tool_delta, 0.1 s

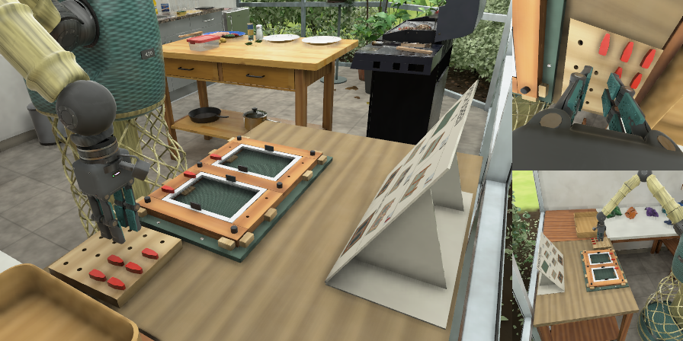R -278 414 572, 0 100 1, -48 1 -88, 28. Base. Camera 493, -3 48 88, 100 5 0

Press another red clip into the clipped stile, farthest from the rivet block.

R506531508499499499500 B500500500
